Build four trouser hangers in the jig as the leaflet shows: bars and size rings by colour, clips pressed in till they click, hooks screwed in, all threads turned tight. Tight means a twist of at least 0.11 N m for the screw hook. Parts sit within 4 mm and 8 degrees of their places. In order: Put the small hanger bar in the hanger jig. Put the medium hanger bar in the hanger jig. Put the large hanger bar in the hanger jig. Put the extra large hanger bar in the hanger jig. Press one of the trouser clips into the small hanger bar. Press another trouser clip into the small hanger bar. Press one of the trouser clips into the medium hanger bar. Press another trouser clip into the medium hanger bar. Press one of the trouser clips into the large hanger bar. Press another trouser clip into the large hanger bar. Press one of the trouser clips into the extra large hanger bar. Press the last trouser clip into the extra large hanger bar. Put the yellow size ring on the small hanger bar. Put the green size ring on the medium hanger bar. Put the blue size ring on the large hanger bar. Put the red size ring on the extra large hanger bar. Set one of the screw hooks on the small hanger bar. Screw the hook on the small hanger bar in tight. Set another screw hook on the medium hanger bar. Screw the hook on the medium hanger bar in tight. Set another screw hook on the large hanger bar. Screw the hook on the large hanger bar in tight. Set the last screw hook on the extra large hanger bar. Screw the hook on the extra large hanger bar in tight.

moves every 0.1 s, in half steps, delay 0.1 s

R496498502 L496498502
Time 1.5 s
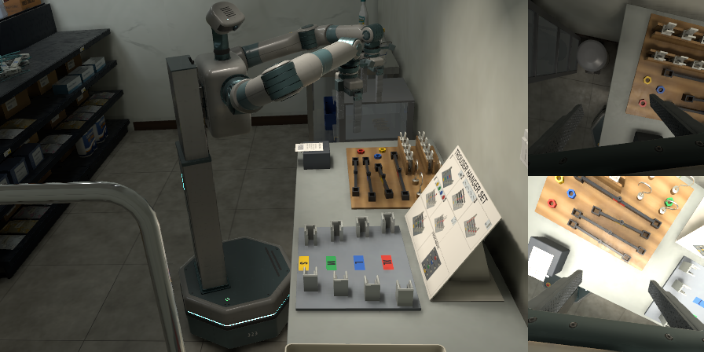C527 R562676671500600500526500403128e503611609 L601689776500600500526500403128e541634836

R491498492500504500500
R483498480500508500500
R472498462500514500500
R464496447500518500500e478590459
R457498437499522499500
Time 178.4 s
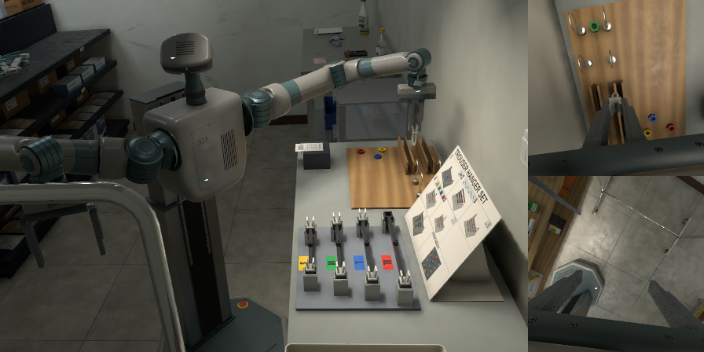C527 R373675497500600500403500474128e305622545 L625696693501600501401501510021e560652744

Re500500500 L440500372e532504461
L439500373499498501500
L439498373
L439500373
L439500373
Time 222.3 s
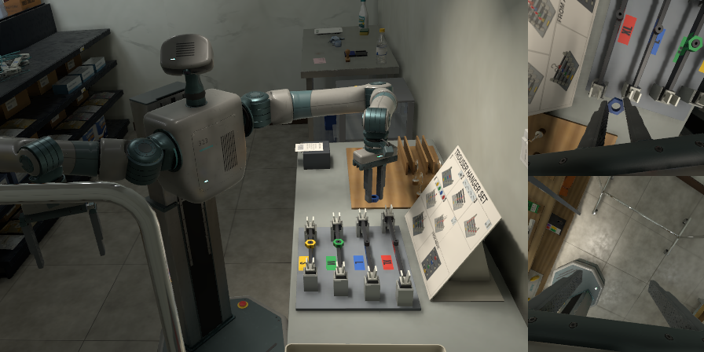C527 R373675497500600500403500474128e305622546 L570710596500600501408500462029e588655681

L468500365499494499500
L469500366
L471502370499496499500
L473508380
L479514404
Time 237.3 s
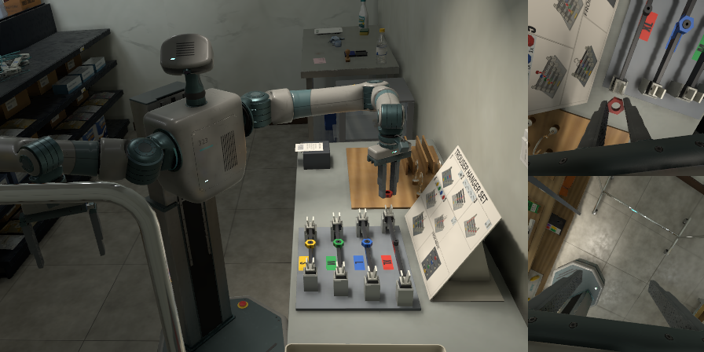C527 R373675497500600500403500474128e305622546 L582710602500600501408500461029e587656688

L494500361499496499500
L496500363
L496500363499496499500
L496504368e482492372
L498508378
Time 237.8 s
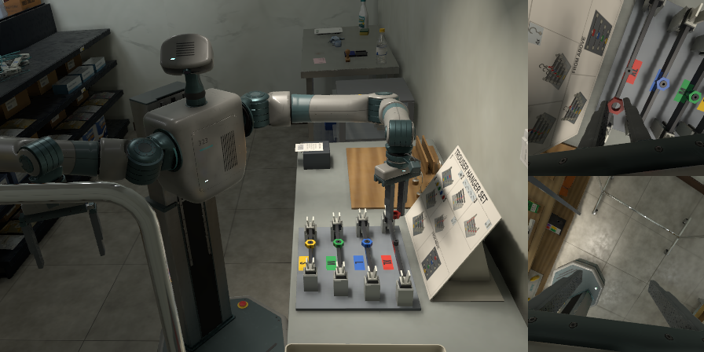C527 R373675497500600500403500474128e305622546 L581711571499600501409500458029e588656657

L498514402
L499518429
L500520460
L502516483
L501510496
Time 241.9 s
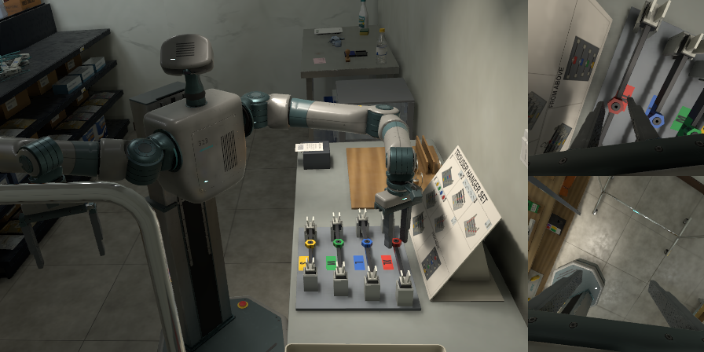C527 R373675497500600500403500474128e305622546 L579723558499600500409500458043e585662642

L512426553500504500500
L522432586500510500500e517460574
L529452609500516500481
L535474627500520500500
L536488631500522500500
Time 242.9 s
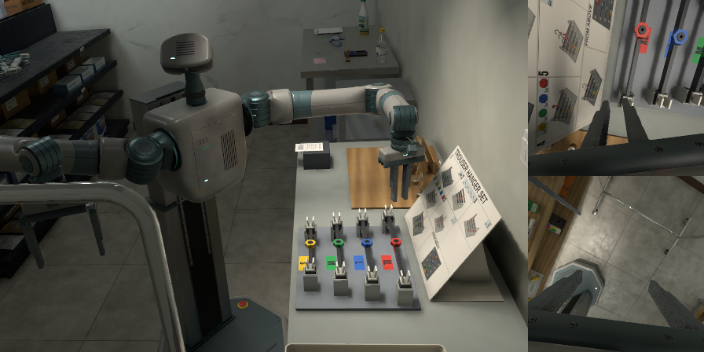C527 R373675497500600500403500474128e304622546 L590709598500600499402500478024e588656682

L546500629503522500500
L553500624501522501500
L561500621501520501500
L572498615500520500500
L579498607501520499500
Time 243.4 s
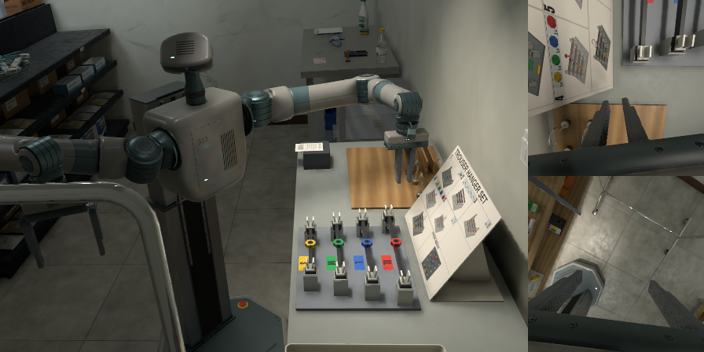C527 R373675497500600500403500474128e305622546 L601709625500600500400500495024e582655707

L582500597501520499500
L579504586501518499500
L565510568501514499500
L548514548
L529516528
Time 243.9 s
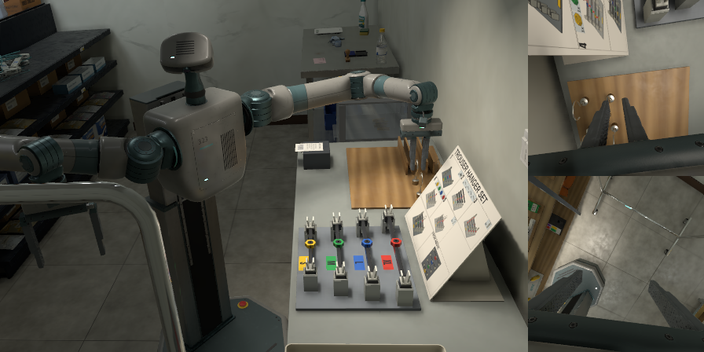C527 R373675497500600500403500474128e305622546 L617709644499600500400499508024e577655719

L514514515
L505508507
hold
hold
hold
hold
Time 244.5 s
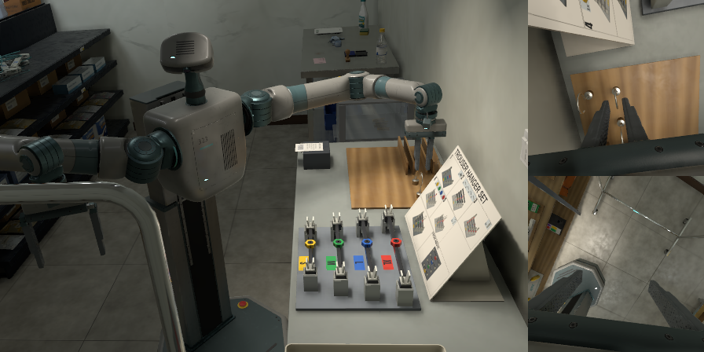C527 R373675497500600500403500474128e305622546 L622713649500600500401500510024e577656720

hold
L496498499
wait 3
L499510501
L499526501
L499546501
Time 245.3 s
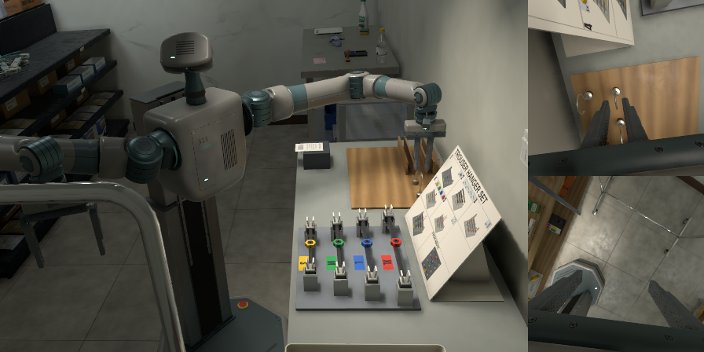C527 R373675497500600500403500474128e305622546 L622713649500600500401500510024e577656720

L500560500e498508506
L499568501
L499564501
L499554501
L499542501
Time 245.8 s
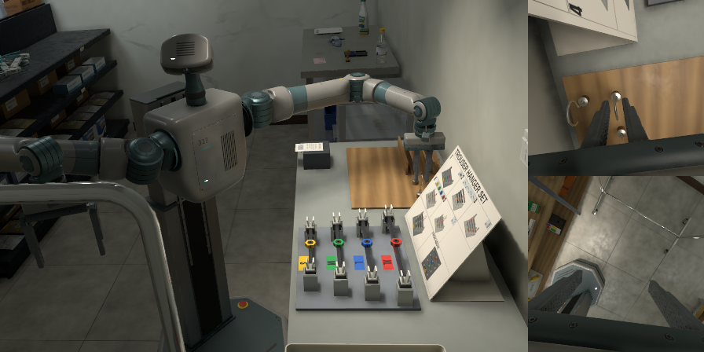C527 R373675497500600500403500474128e305622546 L622725649500600500401500510024e577659720

L499528501
L499518501
hold
hold
hold
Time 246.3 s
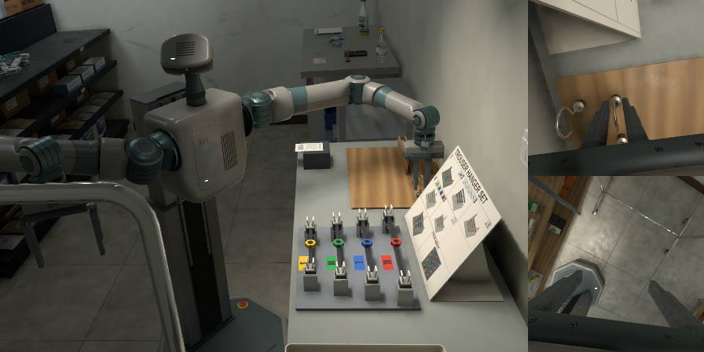C527 R373675497500600500403500474128e305622546 L622732649500600500401500510024e576660720

L499498501500500500475
hold
hold
hold
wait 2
L499482501
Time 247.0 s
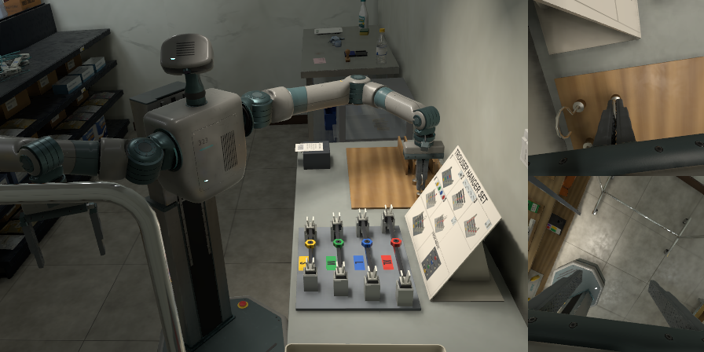C527 R373675497500600500403500474128e305622546 L622732649500600500401500510003e576660720

L499460501
L500424500
L496396499
L485378490
L470378476
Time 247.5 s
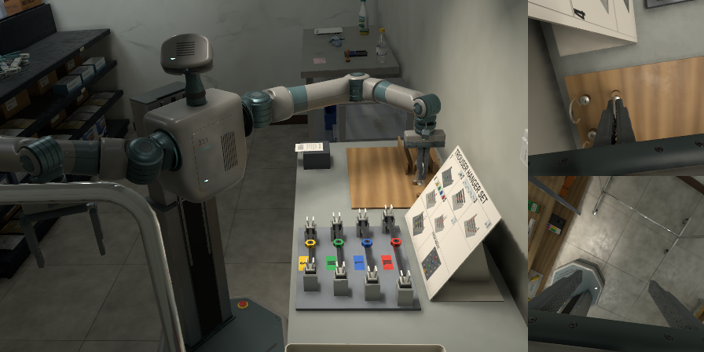C527 R373675497500600500403500474128e305622546 L622719649500600500401500510003e576658720

L443404452
L421436433e515480465
L403466419e518486462
L397486414
L393496413499498501500
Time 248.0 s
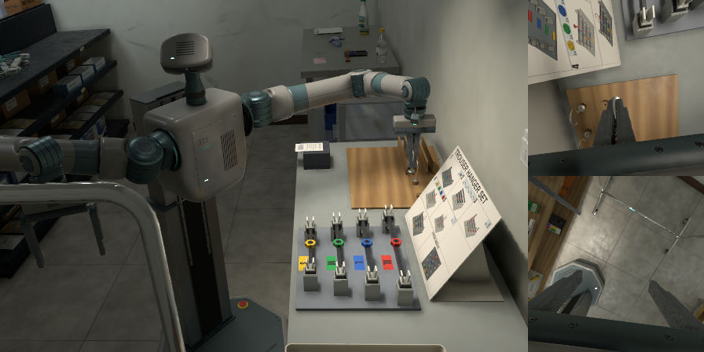C527 R373675497500600500403500474128e305622546 L608703636501600501401501510003e579653715

L394500411
L394500411
L394500411e525498421
L393500410e524492412
L394498411
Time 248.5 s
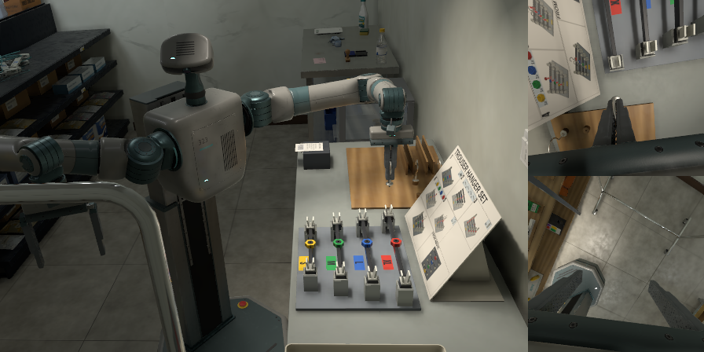C527 R373675497500600500403500474128e305622546 L585703616501600500400501509003e584653701

L394498411
L394498411
L394500411
L394498411
L396498413
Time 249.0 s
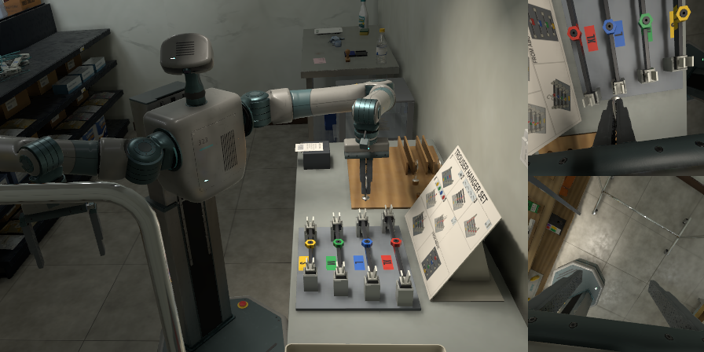C527 R373675497500600500403500474128e305622546 L562703597501600500400501509003e588652678

L396498413
L396500413499498501500e485490369
L394500411
L396498413
L397500414
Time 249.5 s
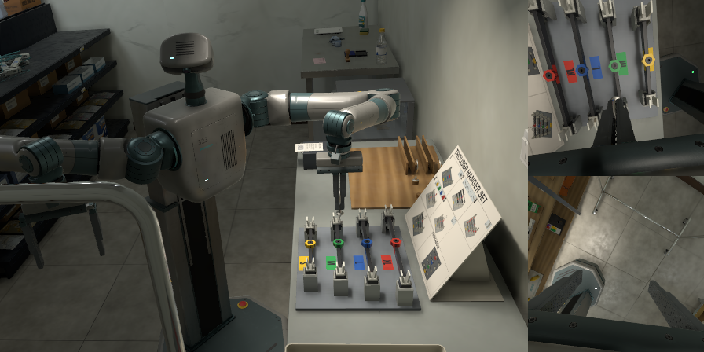C527 R373675497500600500403500474128e305622546 L539703577501600500400500508003e586650649

L402504418
L409508425
L428514439
L448518456
L467518476
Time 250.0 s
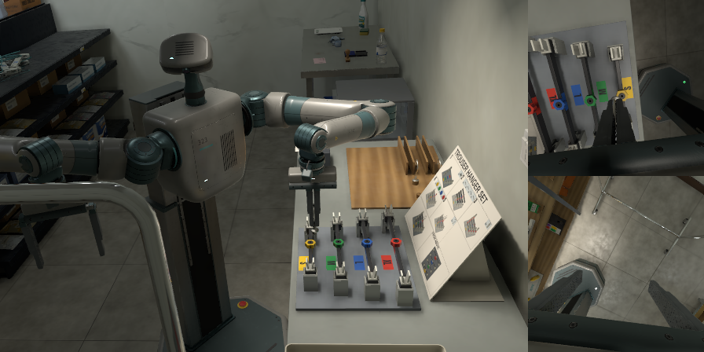C527 R373675497500600500403500474128e305622546 L520705560501600501400501508003e577650623

L484516491
hold
L499504501
hold
hold
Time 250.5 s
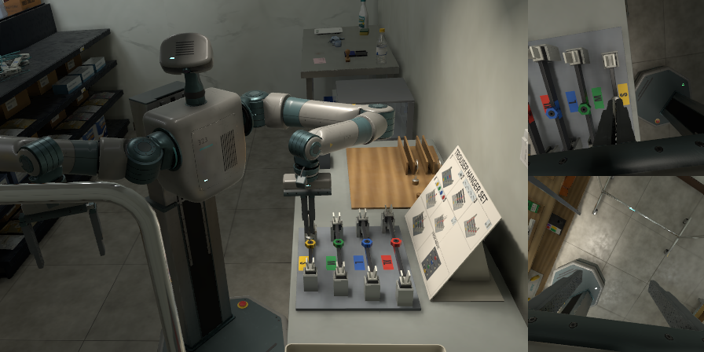C527 R373675497500600500403500474128e305622546 L517708557500600500400500508003e575652618

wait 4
L502498504
hold
hold
L500498506
hold
hold
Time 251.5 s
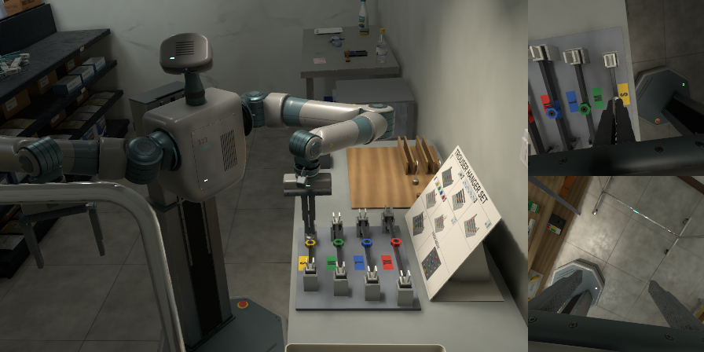C527 R373675497500600500403500474128e305622546 L517708558500600500400500508003e575652618

hold
L499506513
L501512523
L502518528
L503516527
L503518518
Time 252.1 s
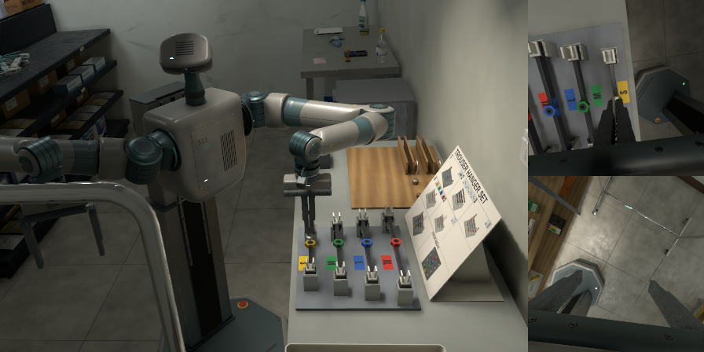C527 R373675497500600500403500474128e305622546 L517710560500600500400500508003e576653620

L501518511
L499518504
L500514503500508500500
L500508503500544500500
L500502503500588500500
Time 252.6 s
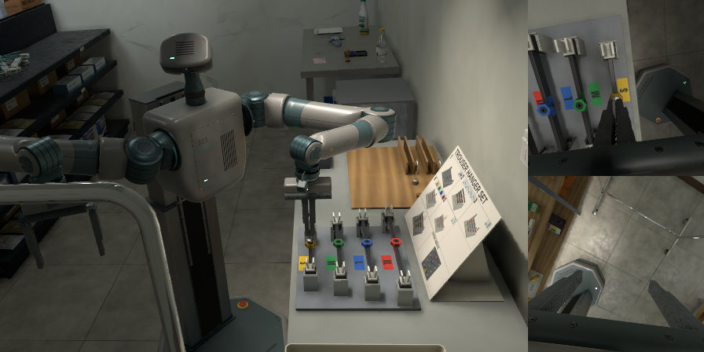C527 R373675497500600500403500474128e305622546 L517714562500600500400500510003e577656622

L500502503500618500500
L500502503500630500500e500502500
Re501502496 L500502503500634500500
L500502503500634500500
L500502503500634500500
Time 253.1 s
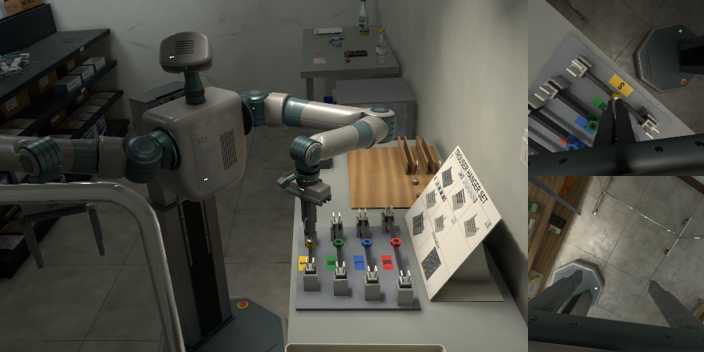C527 R373675497500600500403500474128e304621546 L517714562500600500438500578003e577657622

L500502503500634500500
L500502503500634500500e501500501
L500502503500634500500
L500502503500634500500
L501502501500634500500
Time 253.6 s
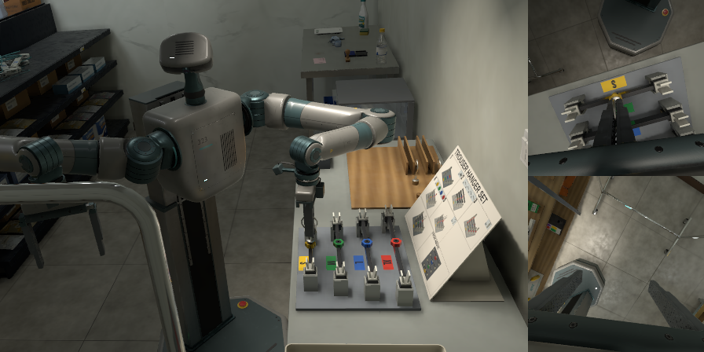C527 R373675497500600500403500474128e304622546 L517714562500600500533500594003e577657622

L501502501500634500500
L501502501500634500500
L500502503500634500500
L500502503500634500500
L500502503500634500500
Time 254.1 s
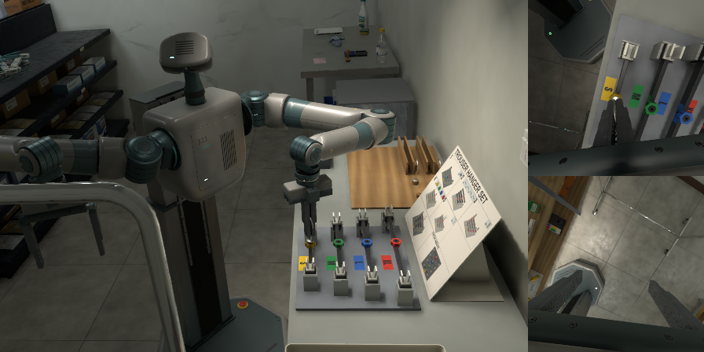C527 R373675497500600500403500474128e304622546 L517714563500600500597500522003e577658622

L500502503500628500500
L499502501500590500500
hold
L499502501500516500500
hold
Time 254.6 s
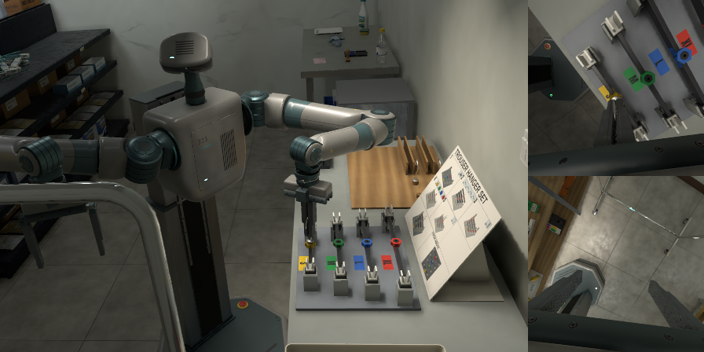C527 R373675497500600500403500474128e304622546 L517714563500600500585500447003e577658622

hold
hold
L500502503500500500519
hold
hold
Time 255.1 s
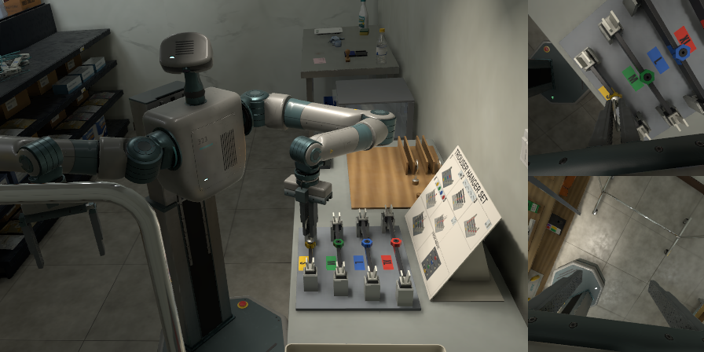C527 R373675497500600500403500474128e304622546 L517714562500600500584500445022e577658622

L500498503
L500498503500474500538
L500498503500430500500
L500498503500392500500e501496501
L500498503500372500500
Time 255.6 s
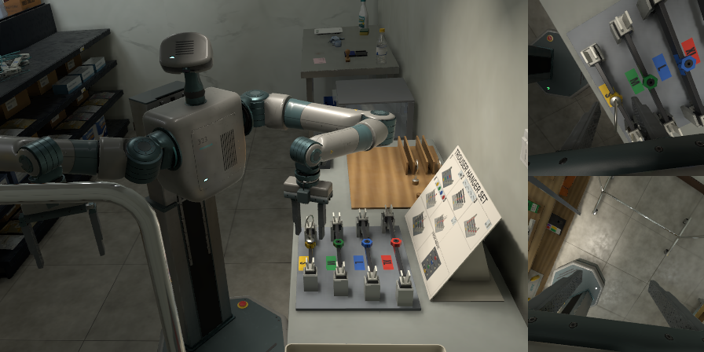C527 R373675497500600500403500474128e304622546 L517715562500600500594500467060e577659622

L500498503500366500500
L499498501500364500500
L499498501500364500500
L500498503499364499500e501494501
L500498503499364499500
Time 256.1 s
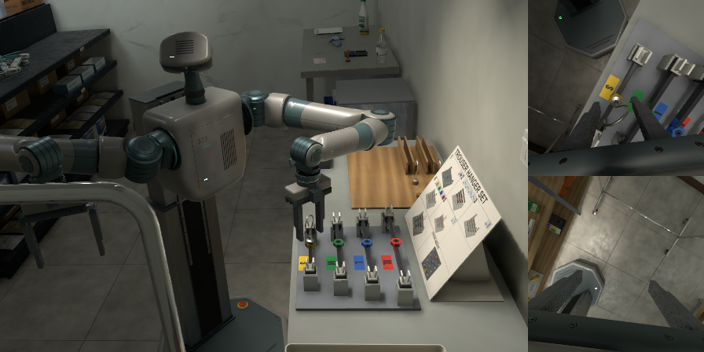C527 R373675497500600500403500474128e304621546 L517714562500600500578500562060e577658622

L500498503500364500500
L499498504500364500500
L499498504500364500500
L500498503500364500500e500494497
Re503506497 L499498501500364500500
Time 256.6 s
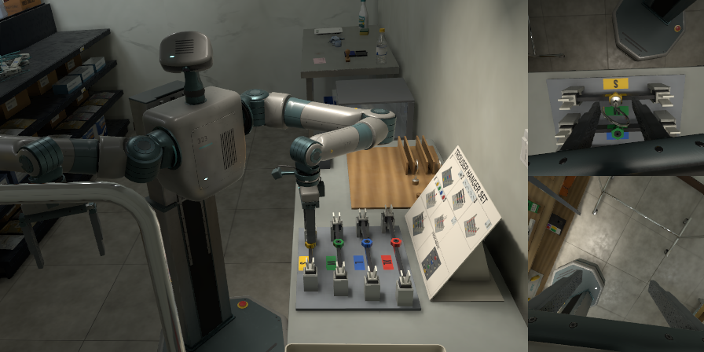C527 R373675497500600500403500474128e304621546 L517714562500600500487500599060e577658622

L500498503500364500500
L500496503500364500500
L500500503500364500500
L500500503500364500500
L500498503500364500500
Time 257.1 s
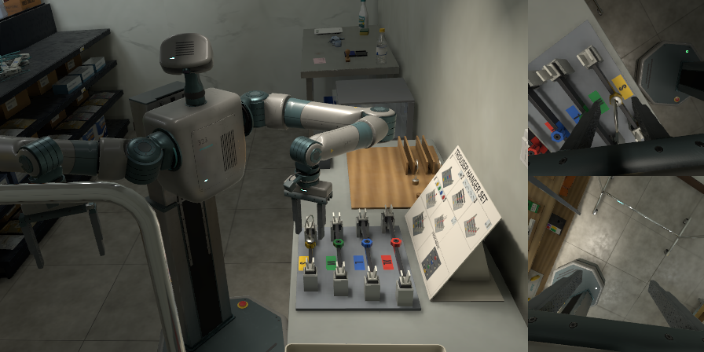C527 R373675497500600500403500474128e305622546 L517714562500600500408500540060e577656622

L500498503500364500500
L500498503500364500500
L500498503500364500500
L500498503500364500500
L500500503500364500500
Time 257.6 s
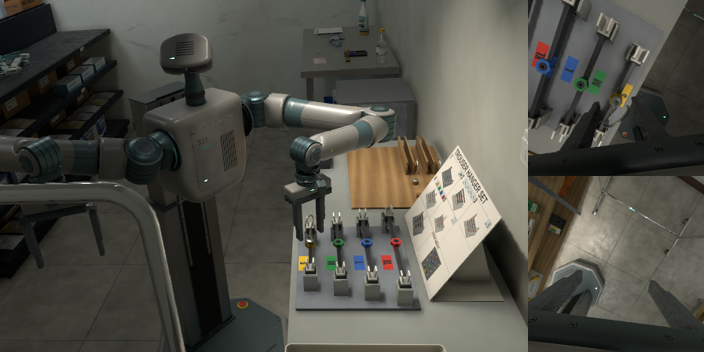C527 R373675497500600500403500474128e305622546 L517714562500600500418500442060e577656622

L499500504500364500500
L499498504499364501500e501490501
L499498504499364501466
L500498503500364500500
L499498501500390500500
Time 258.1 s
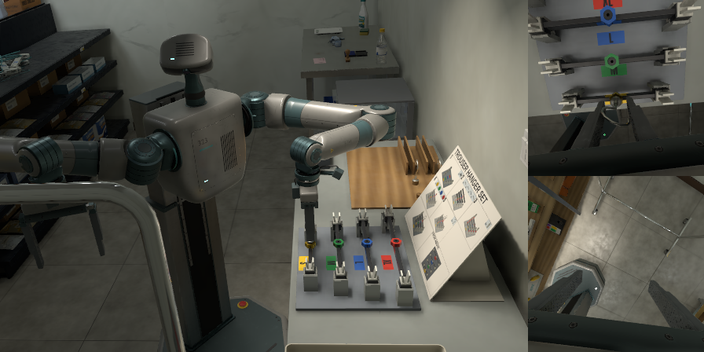C527 R373675497500600500403500474128e305622546 L517714563500600500507500400026e577655622

L500498500500434500500
hold
L500498503500492500500
L499498504499498499474
hold
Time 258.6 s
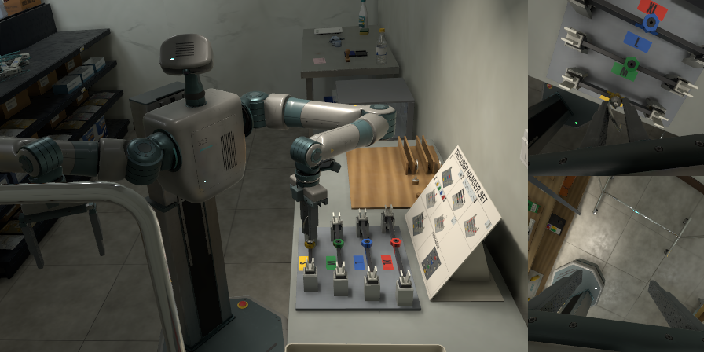C527 R373675497500600500403500474128e305622546 L517714562500600500546500411026e577654622

hold
hold
L500498503500524500500
L500498503500568500500
L500498503500608500500
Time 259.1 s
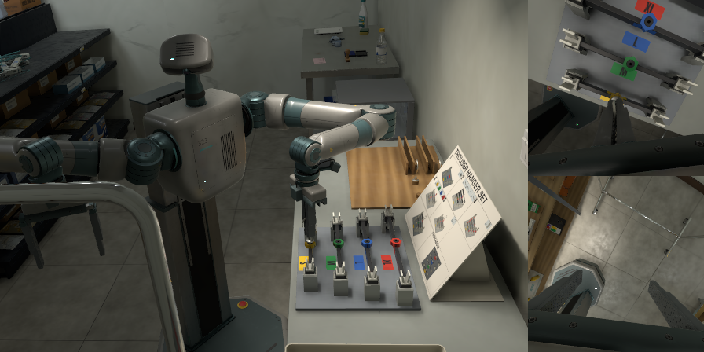C527 R373675497500600500403500474128e305622546 L517714562501600500538500408003e577654622

L500500503500628500500
L500500503500634500500
L500500503500636500500
L500500503500636500500
L500500503500636500500
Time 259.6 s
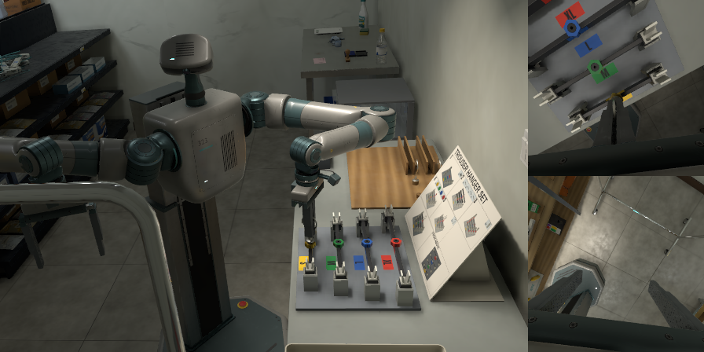C527 R373675497500600500403500474128e305622546 L517714562500600500446500416003e577655622

L500500503500636500500
L500500503500636500500e500496500
L500500503500636500500
L500500503500636500500
L500500503500636500500
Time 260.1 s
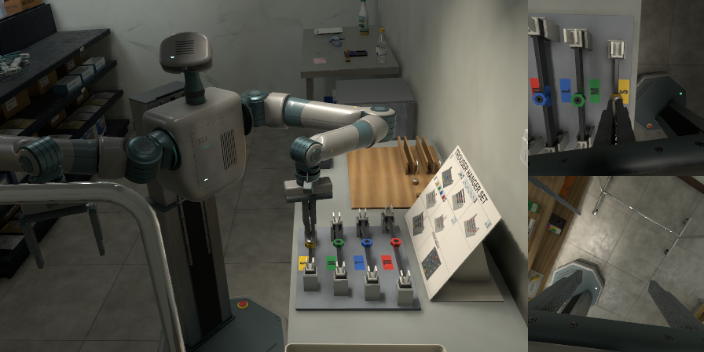C527 R373675497500600500403500474128e304621546 L517714562500600500400500502003e577656622

L500500503500636500500
L500500503500636500500
L500500503500636500500
L500500503500636500500
L500500503500636500500
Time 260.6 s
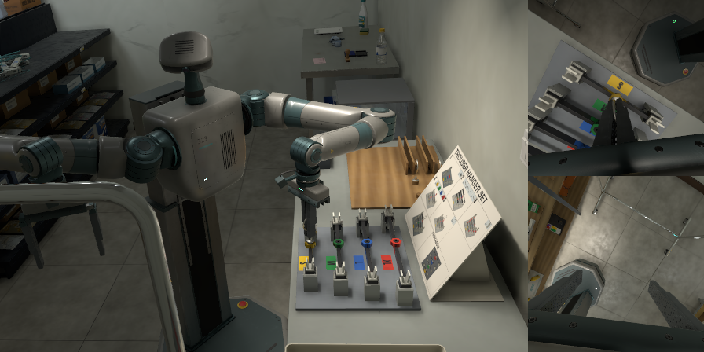C527 R373675497500600500403500474128e304621546 L517715562500600500450500587003e577657622

L500500503500638500500
L500500503500638500500
L500500503500636500500
L500500503500636500500
L500500503500636500500
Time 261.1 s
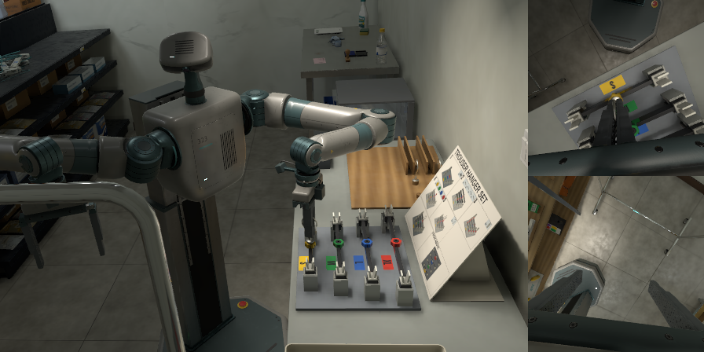C527 R373675497500600500403500474128e304621546 L517715563500600500549500587003e577658622

L501500501500636500500
L501500501500636500500
L500500503500636500500
L500500503500636500500
L500500503500636500500
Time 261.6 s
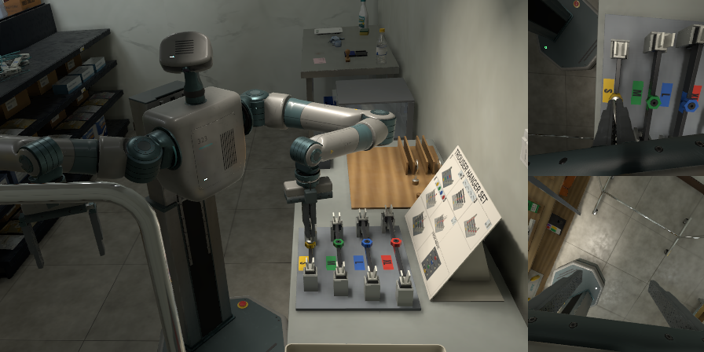C527 R373675497500600500403500474128e304621546 L517715563500600500600500503003e577658622

L500500503500612500500
L500500503500568500500
hold
L500500503500508500500
hold
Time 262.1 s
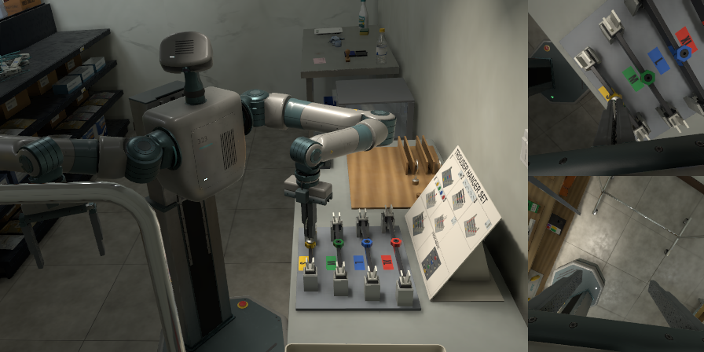C527 R373675497500600500403500474128e304621546 L517715562500600500584500446003e577659622

hold
L500500503500500500519
hold
hold
hold
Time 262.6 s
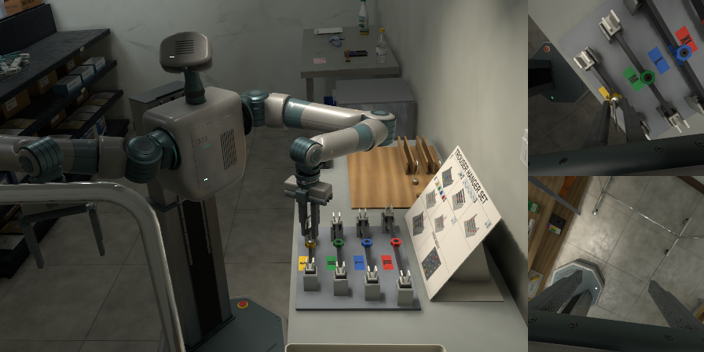C527 R373675497500600500403500474128e304621546 L517715562500600500584500445022e577659622

L499498501500492500538
L499498501500454500500
L500498503500412500500
L500498503500380500500
L500498503500368500500
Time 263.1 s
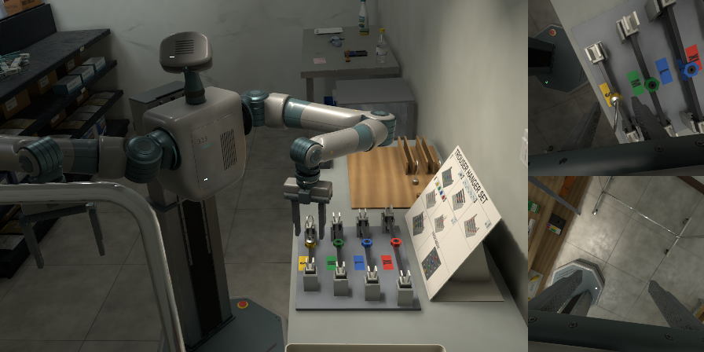C527 R373675497500600500403500474128e304621546 L517715562500600500597500475060e577659622

L500498503500364500500
L500498503500364500500
L500498503500364500500
L500498503500364500500
L500498503500364500500
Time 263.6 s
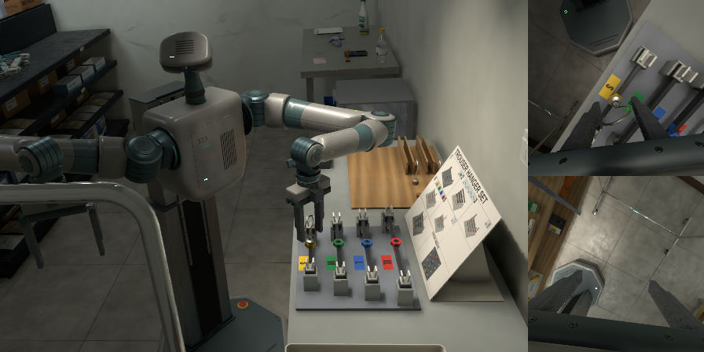C527 R373675497500600500403500474128e304621546 L517715562500600500572500570060e577660622

L500498503500364500500
L500498503501364499500
L499500504501364499500e498494496
L497500503500364500500
L499498501500364500500
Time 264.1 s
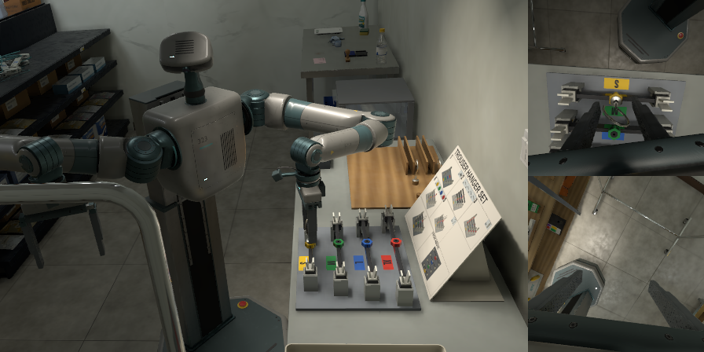C527 R373675497500600500403500474128e304621546 L517715562500600500477500597060e577660622

L500498503500364500500
L500498503500364500500
L500498503500364500500
L500498503500364500500
L500498503500364500500
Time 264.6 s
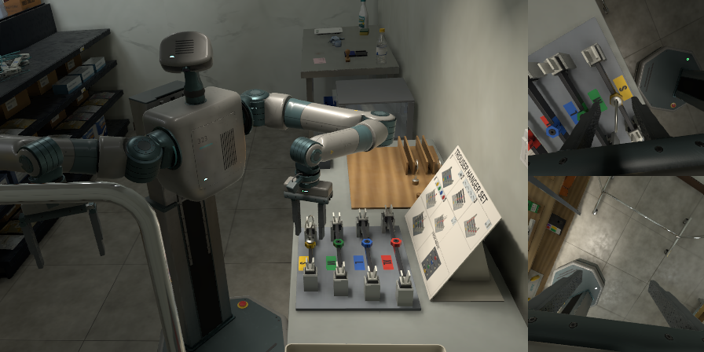C527 R373675497500600500403500474128e304621546 L517715562500600500405500531060e577659622

L500498503500364500500
L500498503500364500500
L500498503500364500500e500498500
L500500503500364500500
L499500501500364500500
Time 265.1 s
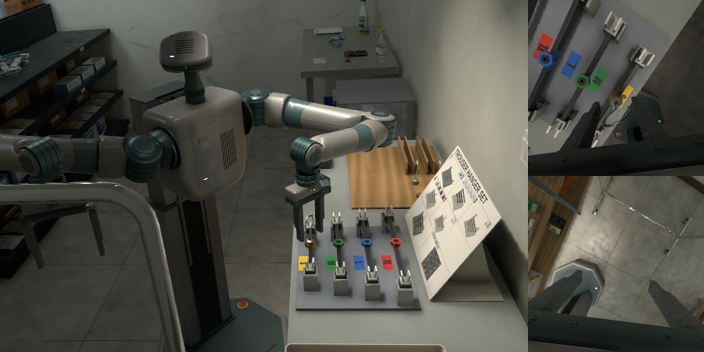C527 R373675497500600500403500474128e304621546 L517715562500600500425500434060e577660622

L497500503500364500500
L500498503500364500466e501496499
Re501510496 L500498503499364501500
L500498503499372501500
L500496503500410500500
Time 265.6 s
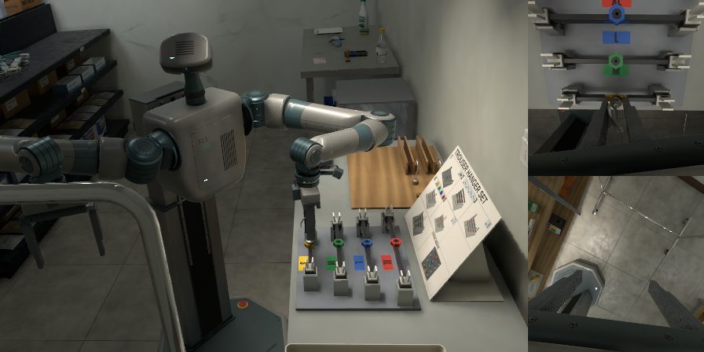C527 R373675497500600500403500474128e304622546 L517715562500600500517500401026e577659622

L499498504500454500500
hold
L500498503500496500474
hold
hold
